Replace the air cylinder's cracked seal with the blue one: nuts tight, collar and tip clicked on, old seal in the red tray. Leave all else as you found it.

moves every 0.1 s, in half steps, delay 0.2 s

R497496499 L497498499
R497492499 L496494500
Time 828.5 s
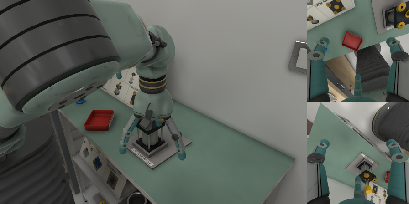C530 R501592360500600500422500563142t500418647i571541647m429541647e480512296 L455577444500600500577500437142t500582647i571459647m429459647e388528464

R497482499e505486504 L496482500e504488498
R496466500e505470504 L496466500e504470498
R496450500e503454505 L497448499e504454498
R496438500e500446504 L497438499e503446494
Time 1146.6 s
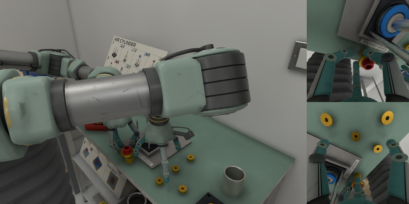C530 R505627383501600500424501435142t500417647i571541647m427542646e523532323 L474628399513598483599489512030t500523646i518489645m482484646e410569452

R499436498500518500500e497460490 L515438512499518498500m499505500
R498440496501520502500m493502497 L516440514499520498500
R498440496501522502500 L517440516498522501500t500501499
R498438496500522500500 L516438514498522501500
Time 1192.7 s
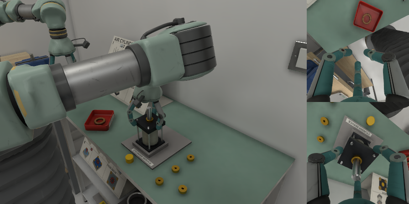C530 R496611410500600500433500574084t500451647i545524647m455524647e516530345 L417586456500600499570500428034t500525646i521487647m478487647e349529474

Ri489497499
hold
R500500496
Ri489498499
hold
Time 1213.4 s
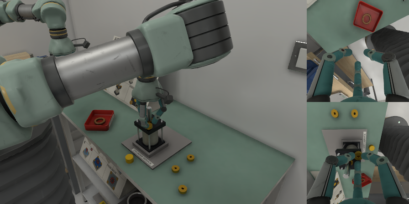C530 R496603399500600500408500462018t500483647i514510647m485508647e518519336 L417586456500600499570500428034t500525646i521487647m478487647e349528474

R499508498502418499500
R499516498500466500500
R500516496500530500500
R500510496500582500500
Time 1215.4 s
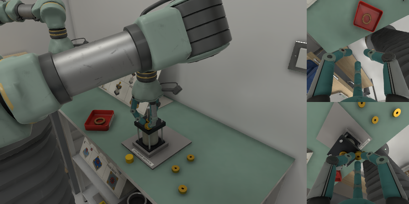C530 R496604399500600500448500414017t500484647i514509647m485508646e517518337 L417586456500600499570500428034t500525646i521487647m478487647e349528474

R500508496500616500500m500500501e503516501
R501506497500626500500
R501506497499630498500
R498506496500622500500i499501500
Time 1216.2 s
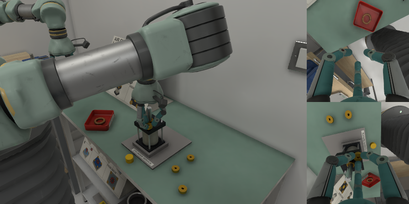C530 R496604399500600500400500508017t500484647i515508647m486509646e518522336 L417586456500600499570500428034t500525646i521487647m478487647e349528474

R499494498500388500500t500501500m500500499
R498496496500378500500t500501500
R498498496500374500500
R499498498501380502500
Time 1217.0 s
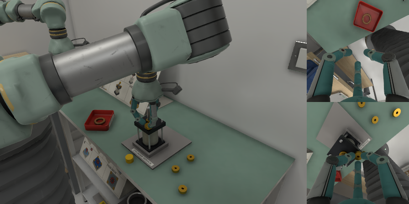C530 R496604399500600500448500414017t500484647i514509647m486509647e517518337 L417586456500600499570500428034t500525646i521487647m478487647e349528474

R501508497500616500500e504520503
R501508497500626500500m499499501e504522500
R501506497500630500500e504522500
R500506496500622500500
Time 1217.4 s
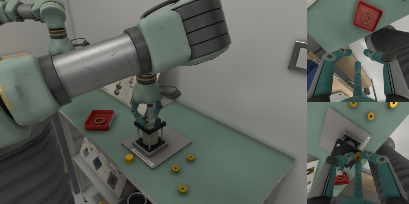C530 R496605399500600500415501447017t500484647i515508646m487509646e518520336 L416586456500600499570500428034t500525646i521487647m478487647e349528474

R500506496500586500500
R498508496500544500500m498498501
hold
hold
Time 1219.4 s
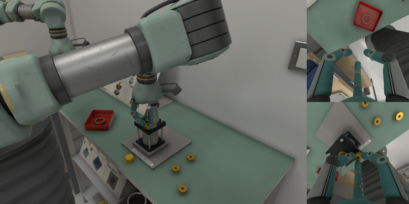C530 R496605399500600500439500421017t500483647i515508646m487508645e518519336 L416586456500600499570500428034t500525646i521487647m478487647e349528474

R500508496500630500500
R500506496500622500500
R500498496500586500500t500501499m497500502
R500490496498538501500i498501500m496500502
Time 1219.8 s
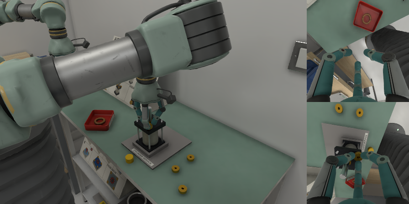C530 R496605399500600501401500483017t500483647i515508646m487509646e519522336 L416586456500600499570500428034t500525646i521487647m478487647e349528474

R500488496500472500500i498501501
R499490498500420500500
R498494496500388500500t500499501m501500500
R497496499500378500500i500500499e492482511
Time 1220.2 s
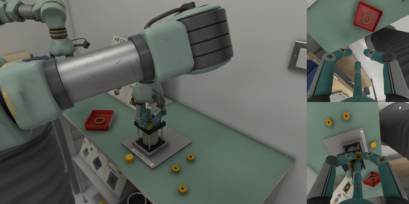C530 R497604399500600500400500497017t500484646i514509647m484508647e519521335 L417586456500600499570500428034t500525646i521487647m478487647e349528474

R499496498500374500500m502500499
R499500498502380499500
R501508497501416502500i501500500
R500516496501464502500
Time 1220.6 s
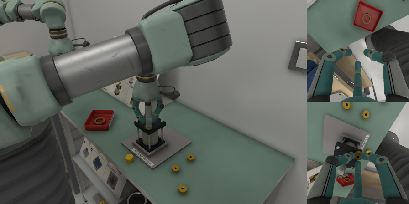C530 R496603399500600500429500430017t500483647i513509646m486508647e517518337 L417586456500600499570500428034t500525646i521487647m478487647e349528474

R500514496500530500500
R500510496500582500500
R501508497500616500500m499500501
R501508497500628500500i500501501
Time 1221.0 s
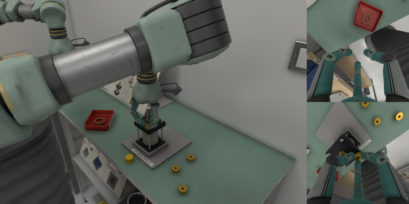C530 R496605399500600500439500420016t500483647i514507646m487508646e518519336 L416586456500600499570500428034t500525646i521487647m478487647e349528474

R501508497499630498500t500501499e504522503
R500506496499622498500m498500501e502516504
R498498496500586500500m497499502
R498490496500538500500i499502502
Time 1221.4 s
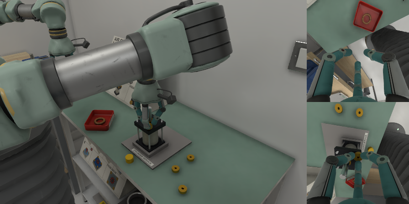C530 R496605399500600500401500483016t500483647i515507646m487509646e518522336 L417586456500600499570500428034t500525646i521487647m478487647e349528474

R499488498500472500500
R501490497500420500500
R499494498500388500500i500500499m501500499
R498496496500378500500i500499499
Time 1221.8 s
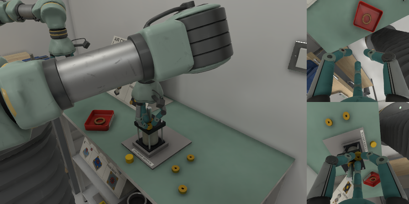C530 R496604399500600500400500497018t500484646i514509648m484508648e518521336 L417586456500600499570500428034t500525646i521487647m478487647e349528474

R498496496500374500500
R499500498501380502500
R499508498501416502500
R501516497500464500500
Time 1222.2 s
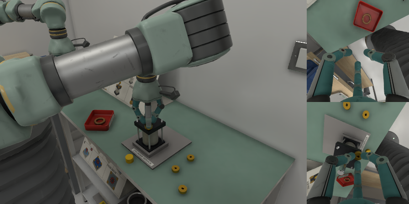C530 R496603399500600500429500430017t500484646i514508647m485508647e518519336 L417586456500600499570500428034t500525646i521487647m478487647e349528474

R500514496500530500500
R501508497500582500500t500500501
R501508497500614500500e503516501
R501508497500626500500
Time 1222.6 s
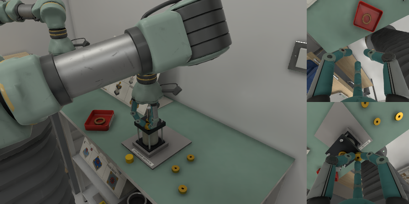C530 R496605399500600500439500421017t500484646i514508646m486508646e518520336 L416586456500600499570500428034t500525646i521487647m478487647e349528474

R499506498499630498500t500499500
R498506496500624500500m500499500
R498496496500586500500
R500488496500538500500i499502500
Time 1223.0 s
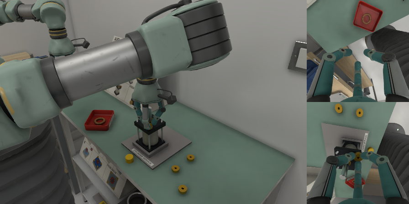C530 R496605399500600500401500483017t500484647i515507646m486509646e518522336 L417586456500600499570500428034t500525646i521487647m478487647e349529474

R499488498500472500500
R499490498500420500500i499502500
R498494496500388500500i500500501
R498496496500376500500i500499500
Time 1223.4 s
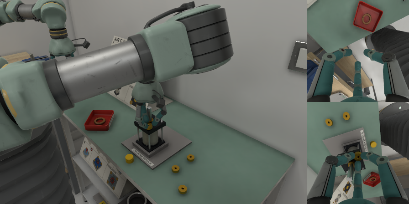C530 R497604399500600500400500497017t500483647i514509646m486508646e518521336 L417586456500600499570500428034t500525646i521487647m478487647e349528474

R498496496501374502500i500499500
R499500498501380502500
R499508498503418501500
R501516497502466499500
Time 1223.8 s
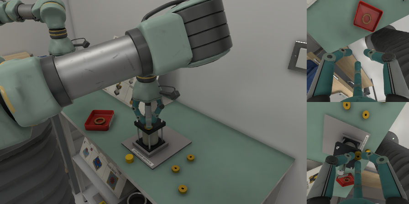C530 R496603399500600500429500430017t500483647i514508647m486508646e518519336 L417586456500600499570500428034t500525646i521487647m478487647e349528474

R501514497500530500500
R501508497500582500500t500501500e501514506
R501508497500614500500
R501508497500626500500
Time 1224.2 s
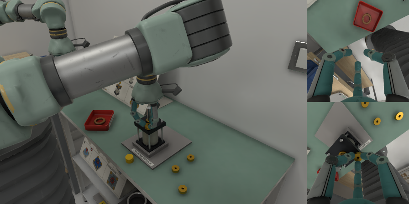C530 R496605399500600500439500421017t500483647i514508646m486509646e518520336 L416586456500600499570500428034t500525646i521487647m478487647e349528474

R499508498500628500500
R499504498498622501500i500501501m499499501
R498496496498586501500i500502501
R500488496500538500500m499498501
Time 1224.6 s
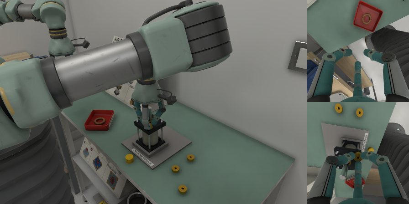C530 R496605399500600501401500483017t500483647i515507646m486509646e519523336 L417586456500600499570500428034t500525646i521487647m478487647e349528474

R498488496500474500500
R499490498502420499500i499502500
R498494496500388500500i499500500m501500500
R499496498500376500500
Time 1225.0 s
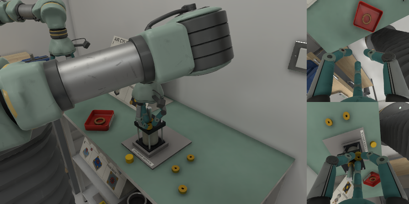C530 R496604399500600500400500497018t500484647i515509647m485508647e519522335 L417586456500600499570500428034t500525646i521487647m478487647e349528474

R499496498500374500500i500499500e493482508
R499498498502380499500m500501499
R499498498502418499500
R498496496500458500500
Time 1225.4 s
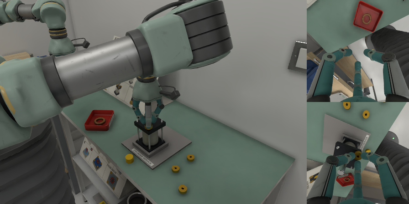C530 R496603399500600500429500430017t500484647i514509647m486508647e518519336 L417586456500600499570500428034t500525646i521487647m478487647e349529474

hold
R501498497
hold
hold
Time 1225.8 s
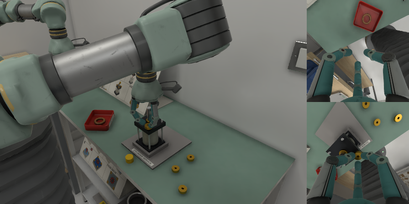C530 R496603399500600500451500413017t500484647i514509647m486508646e517518336 L417586456500600499570500428034t500525646i521487647m478487647e349528474

R498498496
hold
R498504496
R499512498
R499516498500524500500
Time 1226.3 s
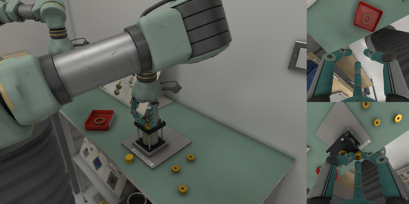C530 R496603399500600500451500413017t500484647i514509647m485508646e517518336 L417586456500600499570500428034t500525646i521487647m478487647e349528474

R501510497500564500500
R500508496500602500500t500499500i500499499
R500508496500622500500m500499501
R500506496500626500500
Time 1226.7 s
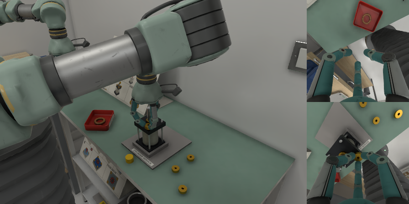C530 R496605399500600500433500426017t500484647i515508647m486509646e518520336 L416586456500600499570500428034t500525646i521487647m478487647e349529474

R501506497500628500500i499500500m499498501e503516501
R501500497500604500500i498500500
R501490497500564500500
R501486497500504500500i498501500
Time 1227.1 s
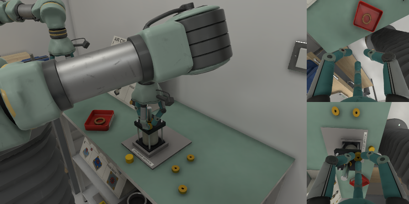C530 R496605399500600501400500493018t500483646i516508646m486509646e519523336 L417586456500600499570500428034t500525646i521487647m478487647e349529474

R499488498500444500500i497501500m500498500
R498492496500400500500i499500500
R496496497500380500500m501501499
R498496496500374500500i501500500
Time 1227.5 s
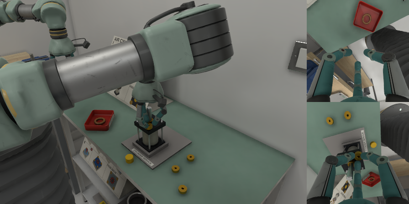C530 R497604399500600500401500489017t500483647i513509646m485507647e518521336 L417586456500600499570500428034t500525646i521487647m478487647e349529474

R499498498500374500500i501500500m500501500
R501502497500396500500
R499512498500438500500
R500516496500498500500
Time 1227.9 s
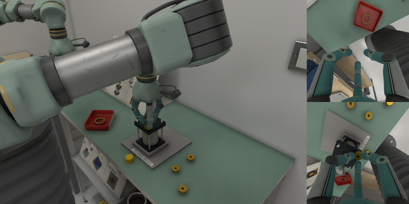C530 R496604399500600500435500424017t500483647i514508646m486508646e518519336 L417586456500600499570500428034t500525646i521487647m478487647e349528474

R498512496500558500500
R500508496500602500500
R501508497500622500500t500501500
R501506497500628500500
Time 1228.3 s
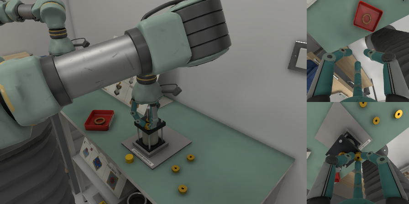C530 R496605399500600500433500426017t500483647i515507646m486509646e518521336 L416586456500600499570500428034t500525646i521487647m478487647e349528474

R501506497500630500500e504522500
R500500496500606500500
R500490496500564500500i498502501m498499501
R498486496500504500500m498498501
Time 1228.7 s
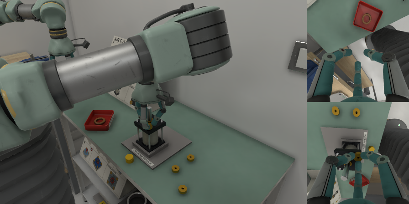C530 R496605399500600500400500492017t500483647i515508646m487509646e519523335 L417586456500600499570500428034t500525646i521487647m478487647e349528474

R499488498500444500500
R498492496500402500500i499500500m500499500
R498496496500382500500i500499499m501500499
R498498496502376499500m501501499
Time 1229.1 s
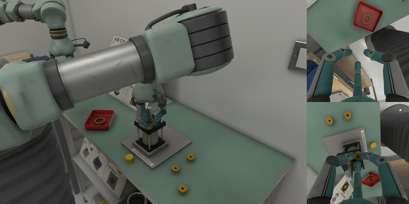C530 R497604399500600500401500489017t500484647i514509647m484508647e519522335 L417586456500600499570500428034t500525646i521487647m478487647e349528474

R499498498502374499500
R499502498500396500500
R499512498500436500500
R499516498500498500500e499510507
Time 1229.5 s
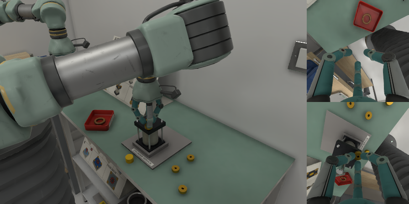C530 R496604399500600500435501424016t500484647i514508646m486508646e518519336 L417586456500600499570500428034t500525646i521487647m478487647e349528474

R500512496500558500500e500512504
R500508496500602500500i501500501
R501508497500622500500t500499500m500499501
R501508497500628500500
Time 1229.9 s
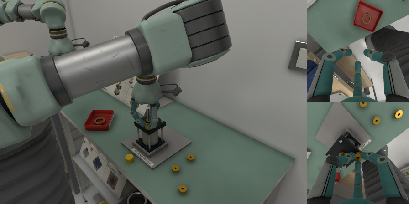C530 R496605399500600500433501426016t500484647i514508646m486509646e518520336 L416586456500600499570500428034t500525646i521487647m478487647e349529474

R501506497500630500500
R501502497500606500500m499499501
R501492497500566500500i500502502
R500488496500504500500
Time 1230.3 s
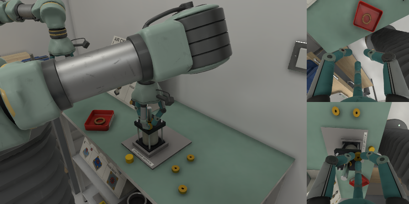C530 R496605399500600500400500492017t500483646i515507646m487509646e519523336 L417586456500600499570500428034t500525646i521487647m478487647e349529474

R498488496500444500500m499498500
R498492496500400500500m500499500
R498496496500382500500i499499499
R499498498500376500500
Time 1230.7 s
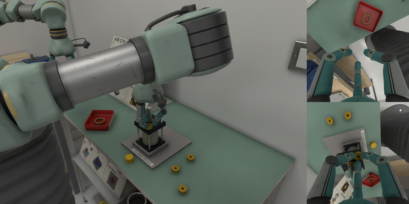C530 R497604399500600500401500489018t500483646i515509648m485508647e519522335 L417586456500600499570500428034t500525646i521487647m478487647e349529474

R499496498501374502500m500501499e493480508
R499502498501396502500
R499512498500438500500
R501516497500498500500
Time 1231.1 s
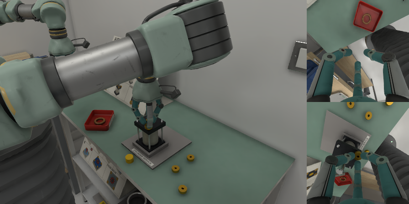C530 R496604399500600500436500424017t500483646i514508647m486508647e518519336 L417586456500600499570500428034t500525646i521487647m478487647e349528474

R501512497500558500500
R501508497500602500500t500501500i501500500m500500501
R499508498500622500500m500499501
R499506498500628500500i500502501
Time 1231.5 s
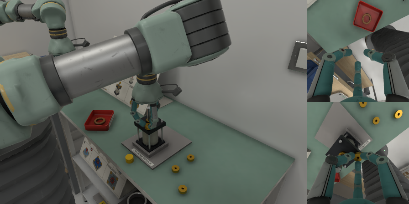C530 R496605399500600500433500426017t500483647i514507646m486509646e518520336 L416586456500600499570500428034t500525646i521487647m478487647e349528474

R501506497500630500500i500502501
R500502496500606500500
R498492496500564500500i499502501m499498500
R498486496500504500500
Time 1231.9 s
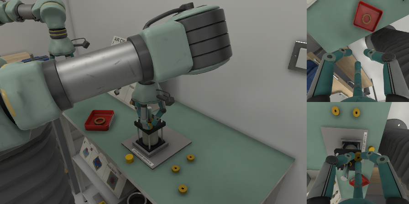C530 R496605399500600500400500492017t500483647i515507646m486509647e519524335 L417586456500600499570500428034t500525646i521487647m478487647e349529474

R499488498500444500500i499502501
R499492498500402500500
R498496496502382499500i500499500m501500500
R498496496502376499500
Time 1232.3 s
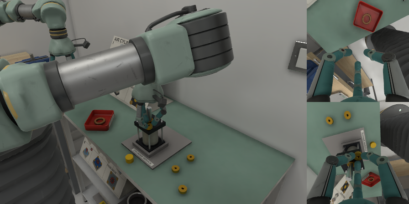C530 R496604399500600500401500488017t500484647i514509647m485508647e519522335 L417586456500600499570500428034t500525646i521487647m478487647e349529474

R498498496500374500500e495484507
R499502498500396500500
R501514497500438500500
R501516497500498500500
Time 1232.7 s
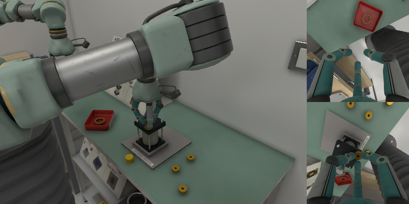C530 R496604399500600500435500424017t500484647i515508647m486508647e518519336 L417586456500600499570500428034t500525646i521487647m478487647e349528474

R501512497500558500500
R500508496500602500500m499501500
R501508497500622500500
R501508497500628500500t500499500i499501499m498500501e503518501
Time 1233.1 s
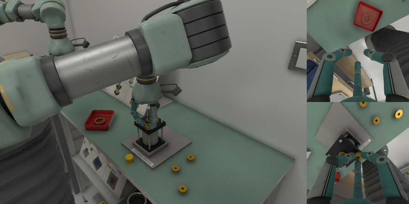C530 R496605399500600500433500426016t500484646i515508647m487508646e518521336 L416586456500600499570500428034t500525646i521487647m478487647e349528474

R500508496500630500500i498501499e503520501
R500506496500606500500
R500506496500564500500
R501506497498528501500m497500502
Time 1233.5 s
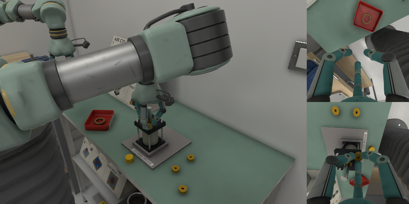C530 R496605399500600501400500492017t500483646i516508646m487509645e519524335 L417586456500600499570500428034t500525646i521487647m478487647e349529474

Ri497501500
hold
Rt500500501
R498500496i497501500m498499501
